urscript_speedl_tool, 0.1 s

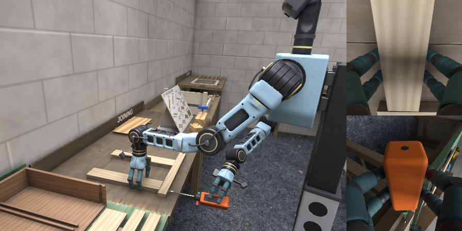R 188 585 746, -49 55 -68, -14 -82 -56, 34, tips 18 -24 129, 19 26 131, -19 26 130, -19 -24 130. L -120 578 842, 0 100 -1, 27 1 96, 52, tips 19 32 130, 19 -36 131, -19 -36 131, -19 32 131. Base. Camera 1376, 1 31 95, 100 -4 0

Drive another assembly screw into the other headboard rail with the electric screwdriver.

speedl(in_tool([0.006, 0.002, -0.001, 0.00, 0.00, 0.00]), a=5) # right
rq_move(210) # right
set_thumb([0.000, 0.000, 0.000]) # right
set_index([0.000, 0.000, 0.000]) # right
set_middle([0.000, 0.000, 0.000]) # right
set_ring([0.000, 0.000, 0.000]) # right
speedl(in_tool([0.000, 0.000, 0.000, 0.00, 0.00, 0.00]), a=5) # left
rq_move(171) # left
set_thumb([0.000, 0.000, 0.000]) # left
set_index([0.000, 0.000, 0.000]) # left
set_middle([0.000, 0.000, 0.000]) # left
set_ring([0.000, 0.000, 0.000]) # left
set_base([0.000, 0.000, 0.00])
